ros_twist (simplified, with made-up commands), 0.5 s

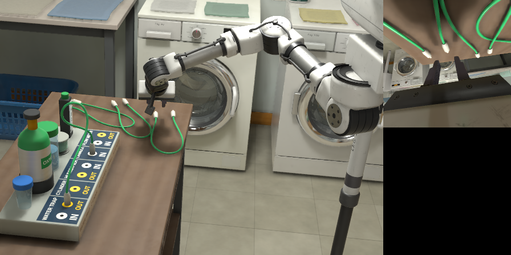R 678 -475 898, -9 -65 -75, 99 -12 -1, 34. Base. Camera 894 1297 1735, -17 -87 -46, -99 16 5

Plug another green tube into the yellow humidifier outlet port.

twist: {linear: {x: 0.002, y: -0.007, z: -0.063}, angular: {x: 0.08, y: 0.00, z: 0.05}}
gripper: {position: 0.029}
cmd_vel: {linear: {x: 0.000, y: 0.000}, angular: {z: 0.000}}
